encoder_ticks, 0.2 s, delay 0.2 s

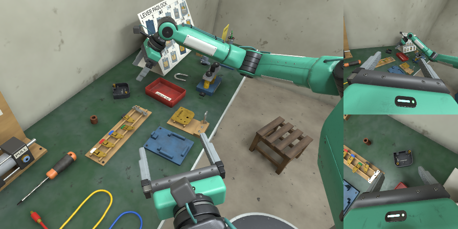R joints 49 47 -29 80 63 -78 166, 747 -434 121, 50 22 -84, 44 -90 2, 98. L joints 26 16 -7 133 -109 70 -5, 506 68 316, 42 -90 -7, -89 -43 15, 110. Torso joints 588. Base. Camera 478 345 675, 10 -71 -70, -98 -21 7
2608,2584,1720,2961,2768,1162,3941,98,2348,2229,1965,3560,805,2843,1990,110,588,0,0,2048

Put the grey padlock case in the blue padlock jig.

2730,2461,1648,2739,2704,1121,3889,98,2348,2229,1965,3562,806,2844,1991,110,588,0,0,2048
